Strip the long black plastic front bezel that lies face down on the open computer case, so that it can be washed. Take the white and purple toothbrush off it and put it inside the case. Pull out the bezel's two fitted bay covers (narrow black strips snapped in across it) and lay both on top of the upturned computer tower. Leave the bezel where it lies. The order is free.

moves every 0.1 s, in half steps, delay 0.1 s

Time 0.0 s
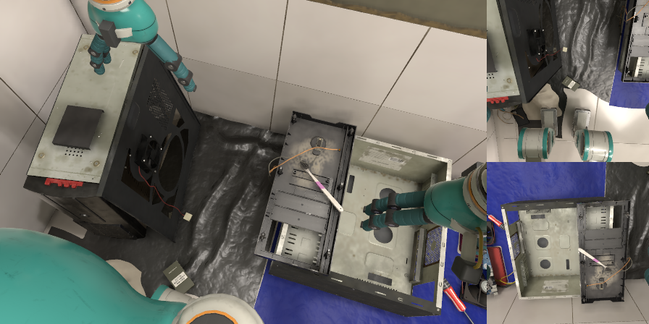C565 R560621279501600500404501529126t500425646i512574647m488574647e561579207 L458613341500600500596500472126t500575645i512426647m488426647e386572351

hold
R500506500e489484496 L500506500e506524509
R500522502e472464492 L500520502e517566521
R500534502e461462493 L500534502e522588524
R500536500e462474496 L500538500e521586522
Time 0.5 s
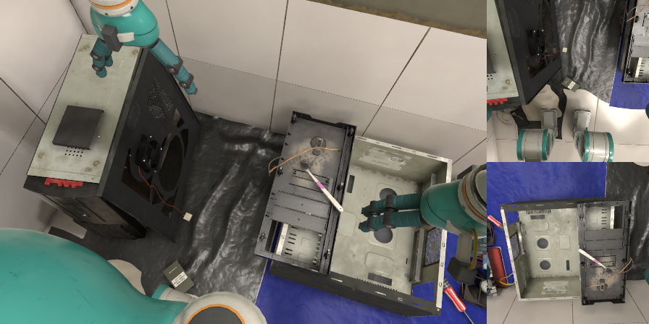C565 R560626279501600500404501529126t500425646i512574647m488574647e556573206 L458617341500600500596500472126t500575645i512426647m488426647e389584354

R500530498e469484497 L500530498e520574516
R500520500e477486499 L500518498e519556510
R500508500e487488499 Le511528504
hold
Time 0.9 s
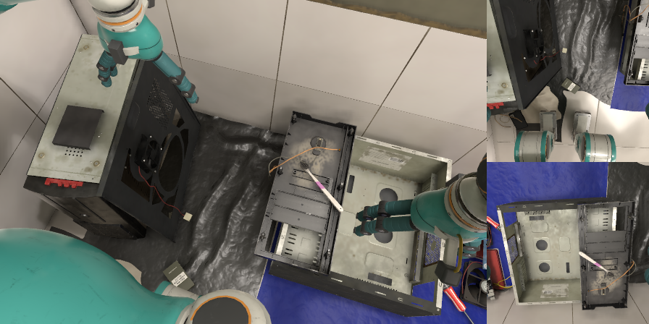C565 R560630279501600500404501528126t500425646i512574647m488574647e551571206 L458622341501600500596500472126t500575645i512426647m488426647e392595356

hold
hold
R498524517499492502500t500506500i500494500m500494500e526522515 L500502500
R496550534499484502500t500512500i500488500m500488500e545536533
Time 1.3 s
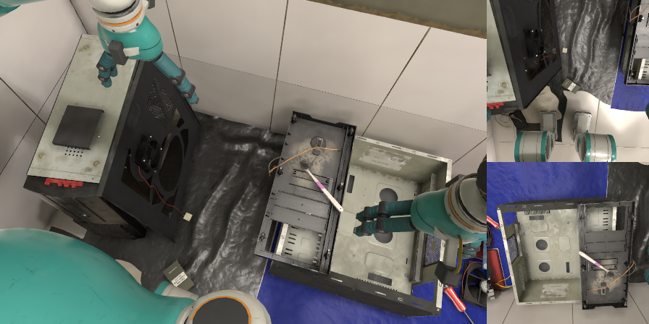C565 R560630279501600500404501528126t500425646i512573647m488573647e551570206 L458622341500600500596500472126t500575645i512426647m488426647e392596356

R497570548498478500500t500511500i500489500m500489500e547532551
R494578555498474500500t500509499i500490499m500490499e545528563
R493586559498472500500t500507500i500489500m500489500
R496588561498472500500t500506500i500489500m500489500
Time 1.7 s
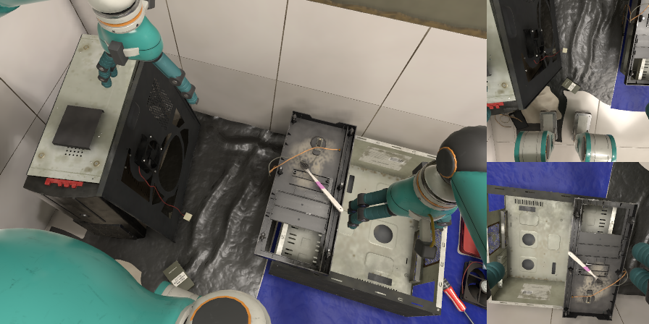C565 R559648292500600498400500508101t500440646i512557647m488557647e563579220 L458622341500600500596500472126t500575645i512426647m488426647e392596356

R494588561499472502500t500506500i500488500m500488500
R494586561499472502500t500507500i500489500m500489500
R494588561500472500500t500507500i500489500m500489500
R496588561500472500500t500508500i500488500m500488500
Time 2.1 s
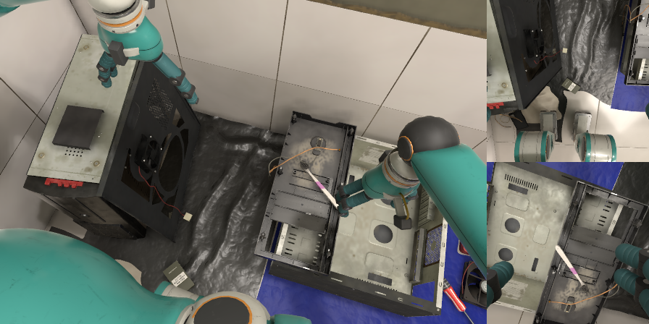C565 R558666304499600496401498488082t500446646i512545647m488545647e570588234 L458622341500600500596500472126t500575645i512426647m488426647e392596356

R496588561498472500500t500508500i500488500m500488500
R494588561498472500500t500509500i500488500m500488500
R493586559500472500500t500509500i500488500m500488500
R493584559500472500500t500509500i500489500m500489500
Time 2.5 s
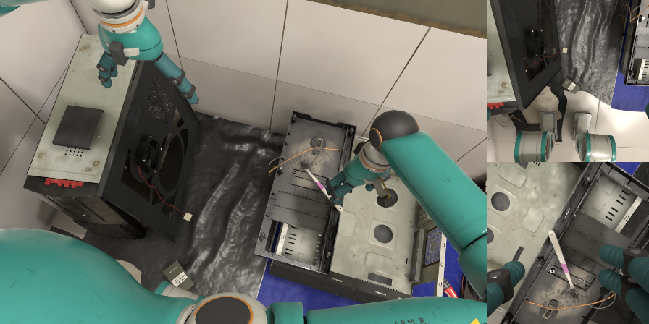C565 R557687319500600493407497465055t500458646i512530647m488530647e573608254 L458622341500600500596500472126t500575645i512426647m488426647e392596356

R494578555498474500500t500512500i500494500m500494500
R497570548498478500500t500512500i500496500m500496500
R497556540500482500500t500512500
R497540530502486500500t500503499i500495499m500495499
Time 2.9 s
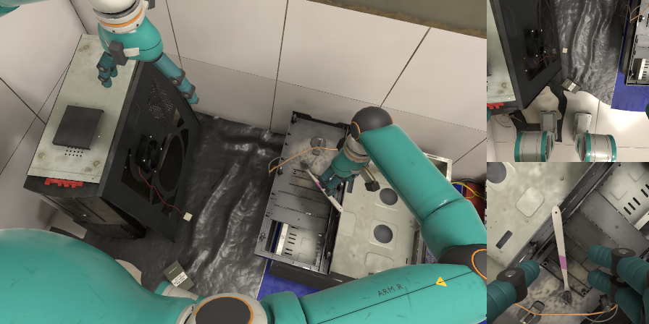C565 R556701329500600491413496450037t500469646i512524647m488524647e571620264 L458622341500600500596500472126t500575645i512426647m488426647e392596356

R498522517t500510496i500490497m500490497
Rt500503499i500498499m500498499
R500500500500500500500t500509498i500496499m500496499
Rt500499502i500506502m500505502
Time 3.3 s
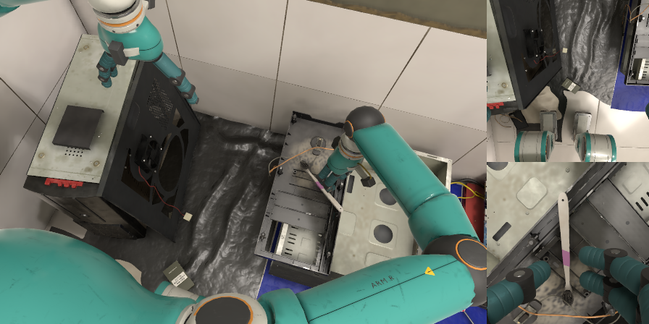C565 R556705332501600492416496446023t500477644i512518645m488518645e570624268 L458622341500600500596500472126t500575645i512426647m488426647e392596356

R500502500
R497524505m500505501
R493550512i500502500e490526517
R491568514e485534524
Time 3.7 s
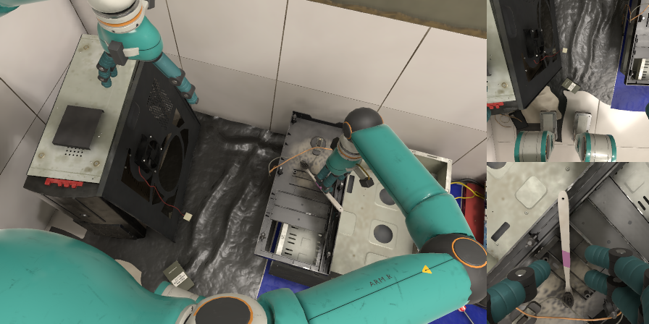C565 R555709332500600492416496446028t500477645i512522647m488522647e569625268 L458622341500600500596500472126t500575645i512426647m488426647e392596356

R493572514e483538523
R494568508502502500500
R497558503
R498542500
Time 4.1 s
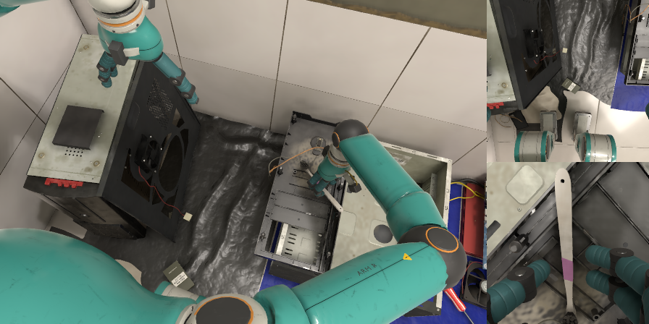C565 R554725335500600492416496447029t500476646i512523647m488523647e565635274 L458622341500600500596500472126t500575645i512426647m488426647e392596356

R498528500
R500514500
hold
hold
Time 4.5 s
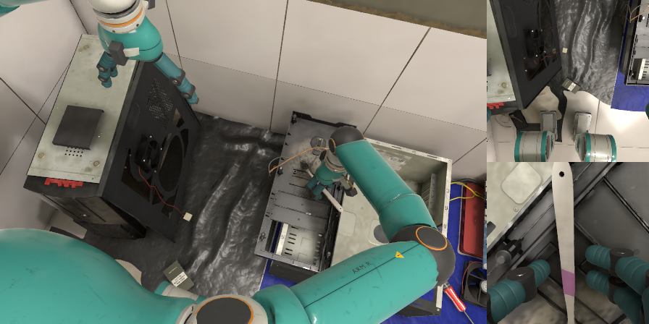C565 R554729335501600492416496447029t500476646i512523647m488523647e564638274 L458622341500600500596500472126t500575645i512426647m488426647e392596356

hold
Rt500505500i500495500m500495500
hold
Rt500505500i500495500m500495500
Rt500505500i500495500m500495500
Rt500505500i500495500m500495500
Rt500505500i500495500m500495500
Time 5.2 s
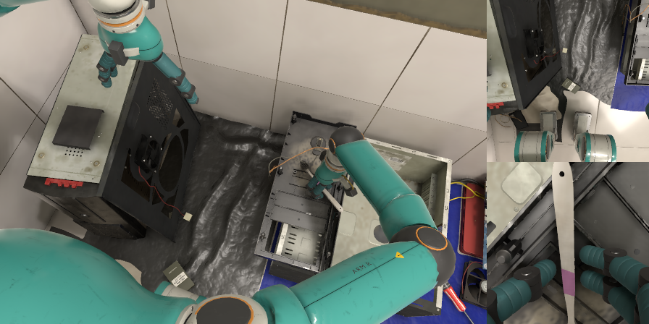C565 R554729335501600492416496447018t500482646i512517647m488517647e564638274 L458622341500600500596500472126t500575645i512426647m488426647e392596356

Rt500505500i500495500m500495500
Rt500505500i500495500m500495500
Rt500501500i500499500m500499500
Rt500504498i500497498m500497498
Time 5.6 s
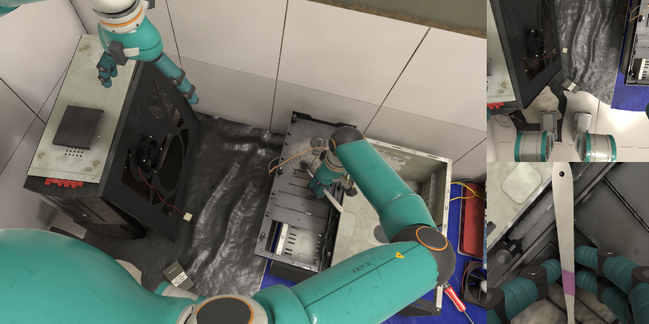C565 R554729335501600492416496447009t500487646i512513647m488513647e564637274 L458622341500600500596500472126t500575645i512426647m488426647e392596356

Rt500507496i500495497m500495497
hold
Ri500495498
Rt500506498
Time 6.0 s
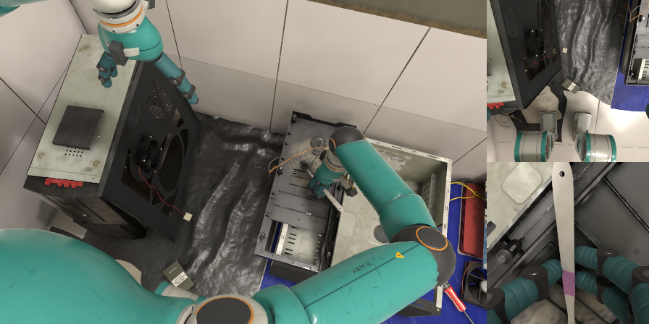C565 R554729335501600492416496447008t500488645i512512646m488512646e564637274 L458622341500600500596500472126t500575645i512426647m488426647e392596356

hold
hold
R498492490
R495482479
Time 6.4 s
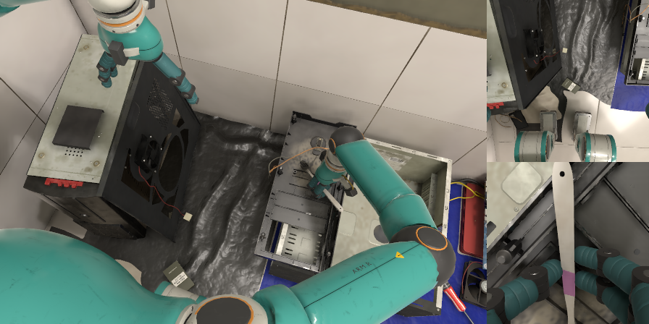C565 R554729335501600492416496447008t500488645i512512646m488512646e564637274 L458622341500600500596500472126t500575645i512426647m488426647e392596356

R495466477
R496454482
R498446490
R499444496
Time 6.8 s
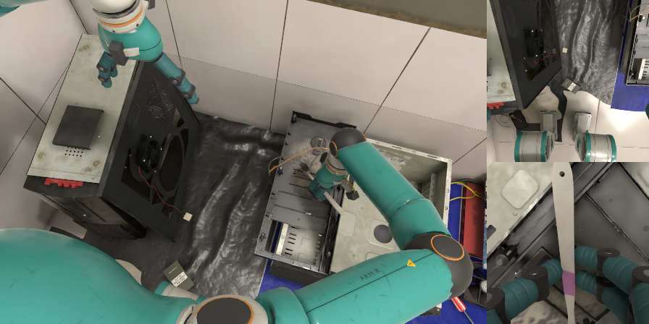C565 R553721330501600493415497447008t500488645i512512646m488512646e568631269 L458622341500600500596500472126t500575645i512426647m488426647e392596356

R500450500
R500462500
R500480500
hold
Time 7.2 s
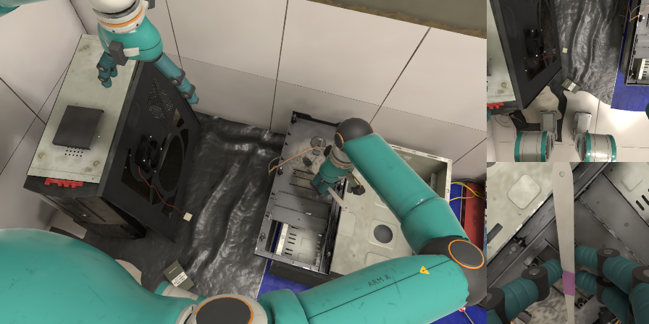C565 R552712330501600493415497447008t500488645i512512646m488512646e569627268 L458622341500600500596500472126t500575645i512426647m488426647e392596356

hold
hold
R526500490502508500500
R552498476506520499500e514472464
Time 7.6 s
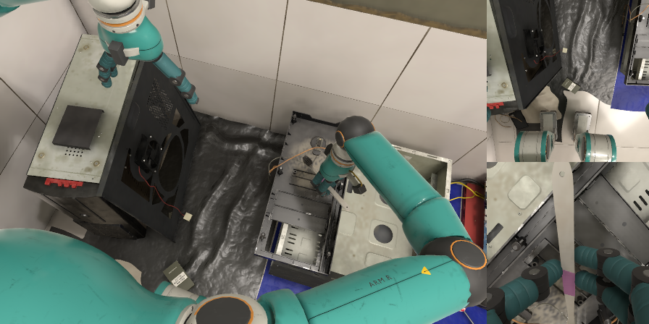C565 R555711329501600493414497449008t500488645i512512646m488512646e570626266 L458622341500600500596500472126t500575645i512426647m488426647e392596356

R570496465510528500500e518458453
R579496461512532499500 L500500500
R585496460512534499500
R587496459512534499500
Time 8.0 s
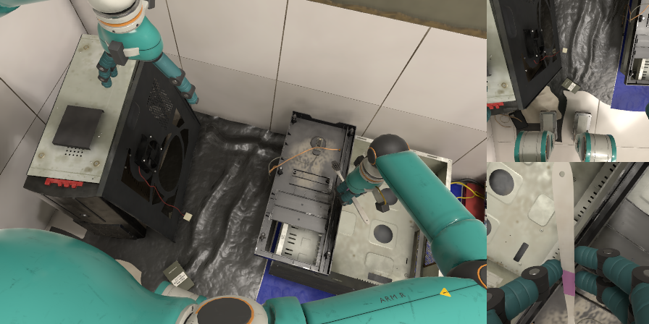C565 R571710321500600501405501470008t500488645i512512646m488512646e573617255 L458622341500600500596500472126t500575645i512426647m488426647e392596356

R585502460512534499500
R583512460510534500500
R575532462510532498500
R564550467512532497500
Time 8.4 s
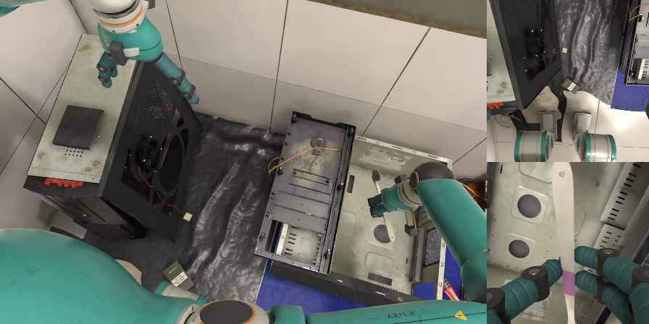C565 R589713313503600510400503495008t500488645i512512646m488512646e574613248 L458622341500600500596500472126t500575645i512426647m488426647e392596356

R546570475512534499500
R529586483512534499500
R514594491512534497500
R505594495512534497500e493560516
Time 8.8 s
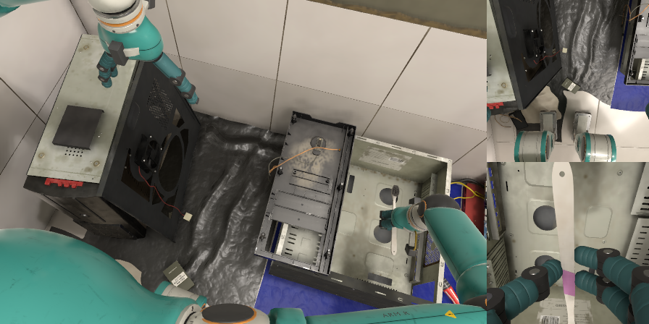C565 R597730309507598518402503520008t500488645i512512646m488512646e574623248 L458622341500600500596500472126t500575645i512426647m488426647e392596356

R500594498512534499500e488560521
R498592500512534499500e484566520
R498594499510530498500e479576515
R497598497508524498500
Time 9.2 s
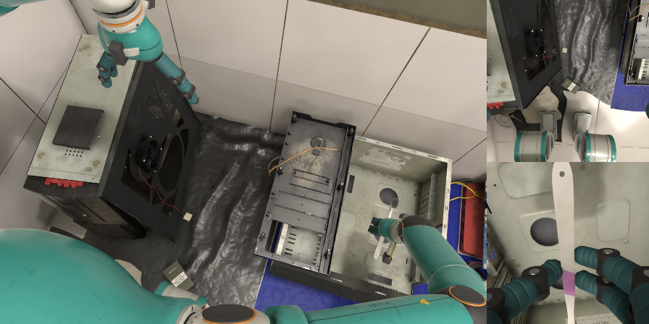C565 R597748309511597523409501542008t500488645i512512646m488512646e572633251 L458622341500600500596500472126t500575645i512426647m488426647e392596356

R500594498504514499500
R500588498502506500500
R500574498
R500560498
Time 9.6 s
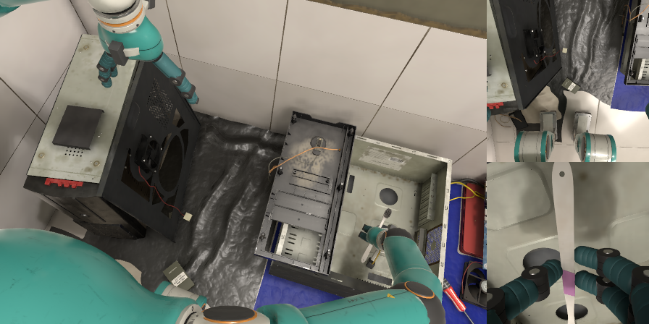C565 R597770309514596525413499549008t500488645i512512646m488512646e561657256 L458622341500600500596500472126t500575645i512426647m488426647e392596356

R502544500500500498500
R500530498
R500516500
hold
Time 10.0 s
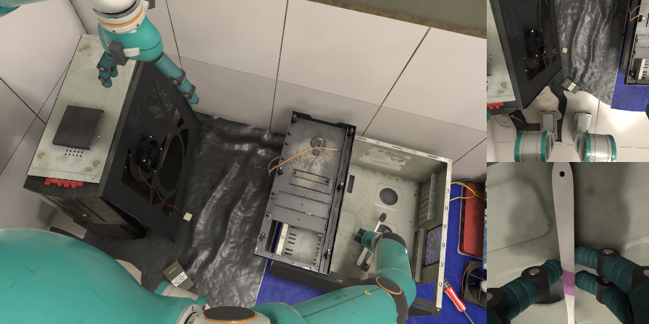C565 R597777309514596525413500549008t500488645i512512646m488512646e555664258 L458622341500600500596500472126t500575645i512426647m488426647e392596356

R500500500
hold
hold
Rt500505498i500496499m500496499
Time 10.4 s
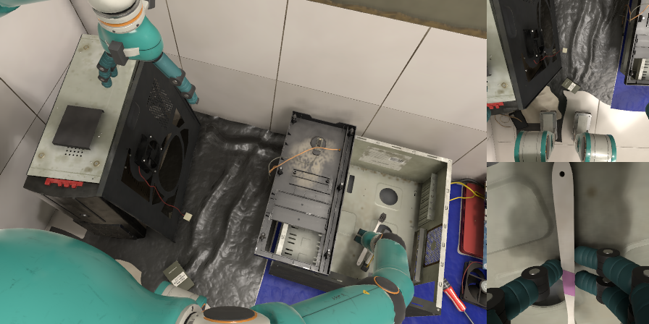C565 R597777309514596525413500549008t500488645i512512646m488512646e554665258 L458622341500600500596500472126t500575645i512426647m488426647e392596356

Rt500502500i500499500m500499500
Rt500499500i500501500m500501500
Rt500498500i500502500m500502500
Rt500497500i500503500m500503500
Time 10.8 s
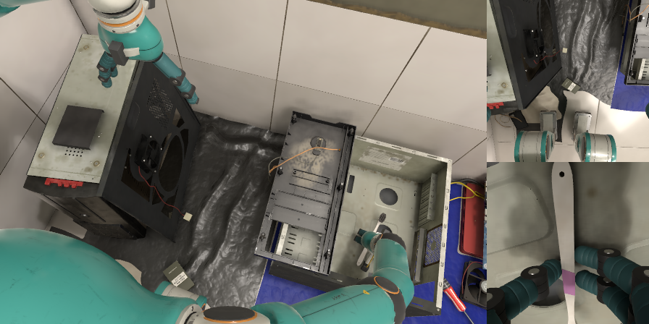C565 R597777309514596525413500549011t500486646i512514647m488514647e554665258 L458622341500600500596500472126t500575645i512426647m488426647e392596356

Rt500496500i500504500m500504500
Rt500493500i500506500m500506500
Rt500494500
Ri500504500m500504500
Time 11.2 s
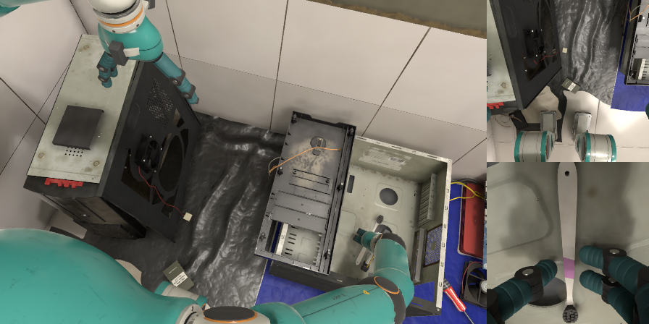C565 R597777309514596525413500549020t500481646i512518647m488518647e554665258 L458622341500600500596500472126t500575645i512426647m488426647e392596356

Rt500498500
hold
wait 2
R500472502
R501442504
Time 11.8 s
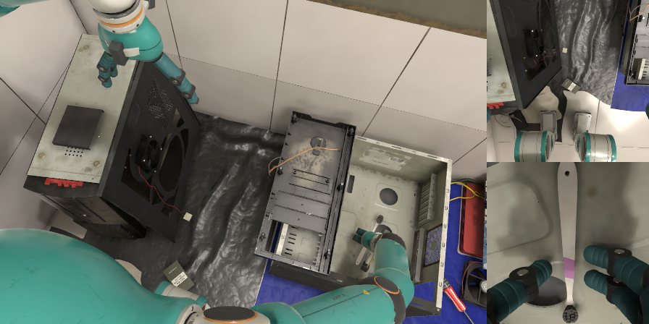C565 R597775309514596525413500549026t500478646i512521647m488521647e557662257 L458622341500600500596500472126t500575645i512426647m488426647e392596356

R502420501e562406484
R500408502
R500400500
R496396501
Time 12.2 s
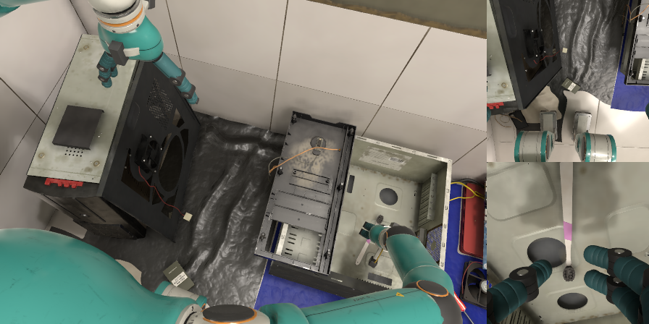C565 R597758309515596525413500550026t500478646i512521647m488521647e567646255 L458622341500600500596500472126t500575645i512426647m488426647e392596356

R494398501
R494398501500498500500
R490396500
R487398499
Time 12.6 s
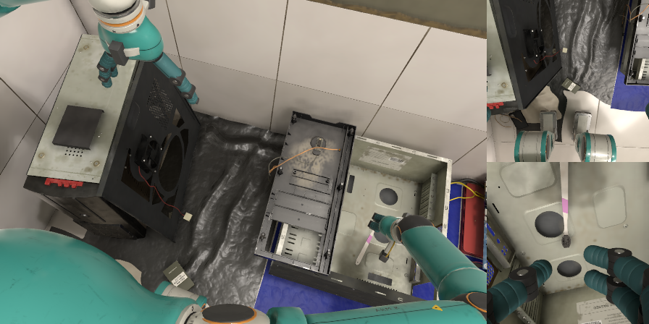C565 R595733309515596525413501549026t500478646i512521647m488521647e574621247 L458622341500600500596500472126t500575645i512426647m488426647e392596356

R485408499
R485418499
R485434499
R489448498
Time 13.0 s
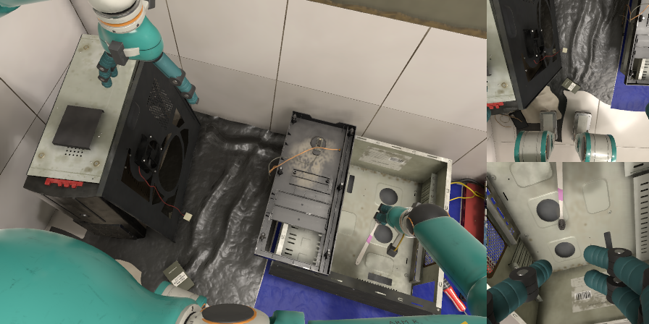C565 R592716308515596525413501550026t500478646i512521647m488521647e574609243 L458622341500600500596500472126t500575645i512426647m488426647e392596356

R494472499
hold
R500500500
hold
Rt500499500
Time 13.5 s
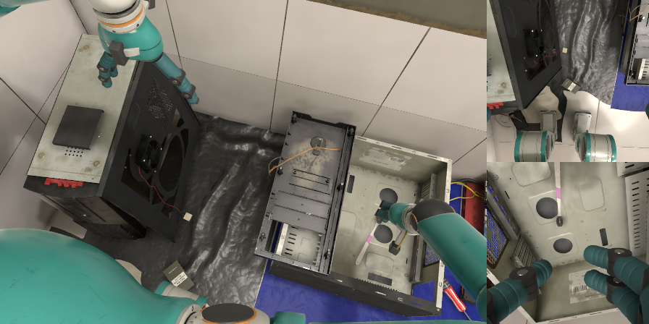C565 R591711308515596525413500550026t500478646i512521647m488521647e574603241 L458622341500600500596500472126t500575645i512426647m488426647e392596356

Rt500492502i500508502m500508502
Rt500479505i500525505m500524505
Rt500459503i500539503m500539503
Rt500454497i500540498m500540498
Rt500468495i500531495m500531495
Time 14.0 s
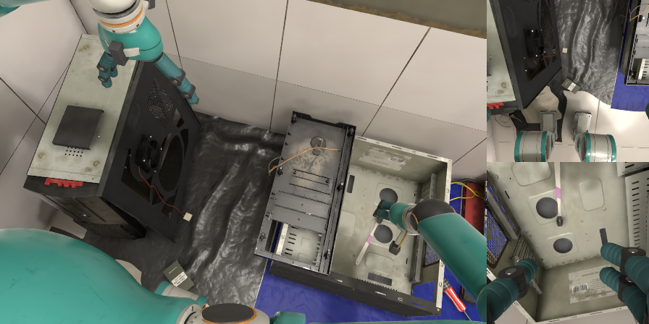C565 R591711308515596525413500550068t500458651i512543652m488542652e574603241 L458622341500600500596500472126t500575645i512426647m488426647e392596356

Rt500484496m500518496
Rt500495498
Rt500498499
R498500500500502502500t500504500i500496500m500496500 L504502501500500498500
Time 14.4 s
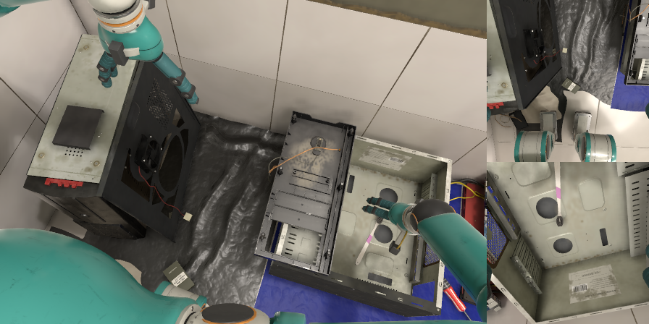C565 R591711308515596525413500550126t500426646i512573647m488573647e574603241 L458622341500600500596500472126t500575645i512426647m488426647e392596356

R484500500503510505500t500512500i500488500m500488500 L523516501500498492500e500500500
R469498499506522509500t500512500 L543534500498494484500e505512503
R462498496507526511500t500510499i500490499m500490499 L562546500499492478500
R461498499507526511500t500507499i500490499m500490499 L574558501498490474500
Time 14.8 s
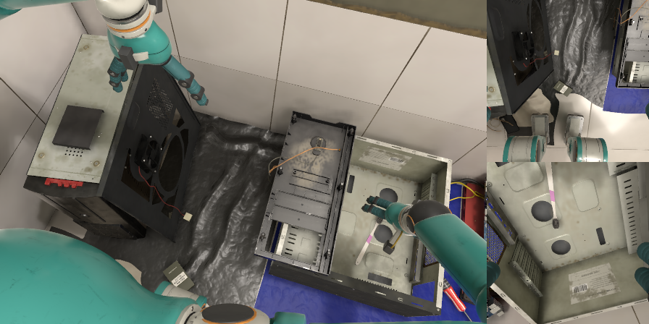C565 R587711308513595527419495559108t500437646i512562647m488562647e574602241 L465627341509600500597492475126t500575645i512426647m488426647e394599357

R461498499509528510500t500505500i500489500m500489500 L580562500498490472500
R461496499509528510500t500505500i500488500m500488500 L582562499497488470500
R461498499507526513500t500506500i500487497m500488498 L582562499497490468500
R461498499507526513500t500508500i500488493m500488494 L582564499499490467500
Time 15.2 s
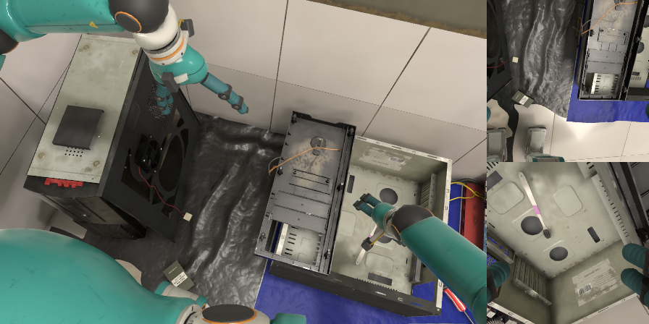C565 R579710308512595530432486572091t500443646i512551647m488551647e573601240 L481638341526596500595474482126t500575645i512426647m488426647e397607357

R461498499509528510500t500508500i500487487m500487488 L582564499499488469500
R461498499509528510500t500509499i500488487m500488486 L582562499497488470500
R461498499509528512500t500509495i500489491m500489490 L582564499497490470500
R461498499507528513500t500509492i500490496m500490495 L582564501499490469500
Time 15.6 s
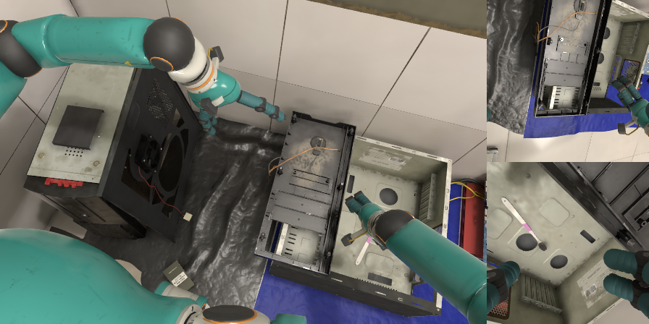C565 R570710308510594534449476583064t500452645i512533635m488534636e573600240 L499652342547588501588453490126t500575645i512426647m488426647e401621355

R460500497507528511500t500510488i500491499m500490499 L584562499499488467500
R461502499509526510500t500512488i500487499m500487499 L584564499499488467500
R461502501509526510500t500510492i500495500m500493500 L584564499499488469500
R461504501507528513500t500507496i500495500m500494500 L582564499499488469500
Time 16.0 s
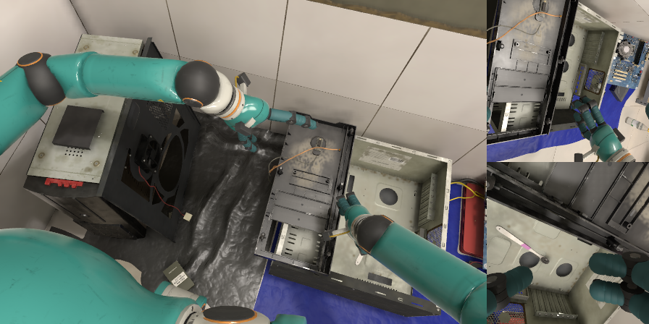C565 R562710307509592537469467589039t500466634i512522631m488522631e573600240 L518666342565576505576435498126t500575645i512426647m488426647e407635350

R461506501507528513500t500505499i500497500m500496500 L582566499497488468500
R461506501509528510500t500505500 L581566502497488470500
R461508501509528510500t500508500 L576574501499488469500
R464510502509528510500i500499500 L568580501499490469500
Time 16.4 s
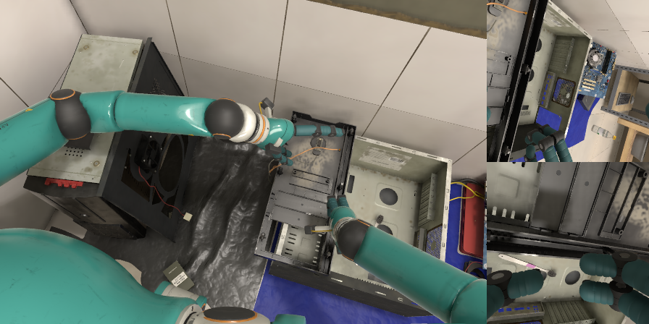C565 R553711308510591541491460591025t500474630i512516631m488515631e574604241 L536680343580560510560420505126t500575645i512426647m488426647e415649340

R464514504507528511500t500506500i500499500e503530514 L553588500499492480500e539544438
R462516505507526511500t500505500 L539590499500496490500e541522447
R463518507509522510500t500501499i500498499m500499499 L522580499e534512459
R464522506506518507500t500502498i500497499m500497499 L510568500e527508467
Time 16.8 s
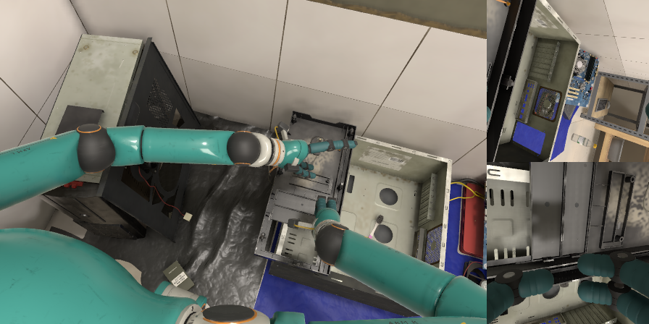C565 R544714309511589545516454587015t500482630i512515631m488515631e574613243 L549700343587547513546412508126t500575645i512426647m488426647e426659325

R469522507503510503500t500502500i500500501m500501500 L504554501e521504477
R475520506i500501501 L502538501e514500482
R486512503t500501501m500502501 L500520502e508500490
Ri500501500 Le501500498
